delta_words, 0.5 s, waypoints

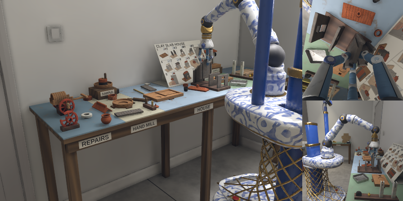R 338 291 1737, 0 100 -1, -61 1 79, 16, tips 0 -13 148, 15 10 147, -15 10 147. Base. Camera 442, -1 29 96, 100 3 0

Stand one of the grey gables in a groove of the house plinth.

R left 106 up 15 near 81 tipnear 2 ccw 32 close 15t500513494i495490496m505490496
